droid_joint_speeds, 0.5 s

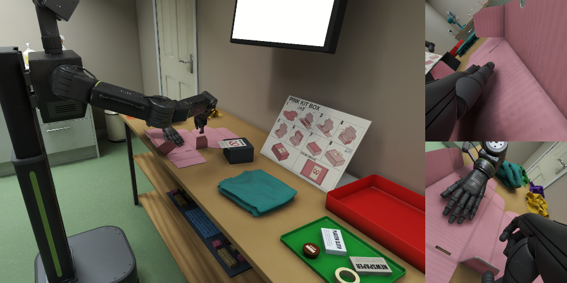R joints 67 31 -73 66 100 -62 -55, 594 -117 855, 0 0 -100, 19 98 0, 31, tips 13 9 91, 13 69 91, 5 37 62, -8 34 55, -18 33 50. L joints 41 26 -59 72 93 -52 -68, 507 42 731, 3 -20 -98, -7 98 -20, 27, tips 47 -87 62, 23 -121 79, 4 -131 83, -15 -123 81, -34 -104 70. Torso joints 703. Base. Camera -6 -1306 1379, 45 80 -40, 87 -49 0

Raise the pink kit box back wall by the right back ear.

[0.00, 0.00, 0.00, 0.00, 0.00, 0.00, 0.00, 0.00, 0.001, -0.062, 0.010, 0.008, 0.070, 0.001, -0.004, 0.106, 0.066, -0.007, 0.074, 0.078, -0.006, 0.038, 0.062, 0.00, 0.00, 0.00, 0.00, 0.00, 0.00, 0.00, 0.86, 0.000, 0.000, 0.000, -0.002, 0.002, 0.005, 0.000, 0.000, 0.000, -0.002, 0.002, 0.002, 0.000, 0.000, 0.000, 0.000, 0.000, 0.000, 0.000]
